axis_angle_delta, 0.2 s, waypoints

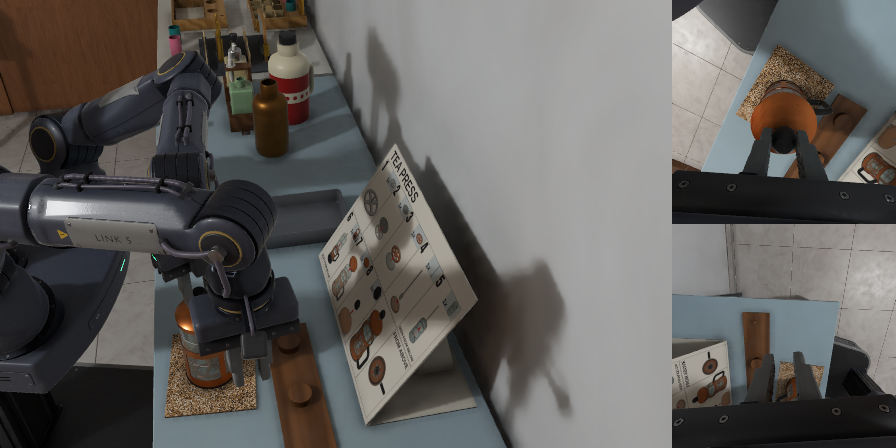R 536 -403 299, 0 0 -100, -92 -39 0, 20. L 410 -174 188, 0 0 -100, 78 63 0, 25. Base. Camera 657 -877 912, -4 78 -63, 100 6 1

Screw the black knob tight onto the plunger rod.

right position: 0.0 0.0 0.0; rotation: 0.84 -0.54 -0.08 0.3
left position: 0.0 0.2 0.0; rotation: 0.23 -0.40 0.89 0.5; gripper: 3.7
base: 0.0 0.0 0.0
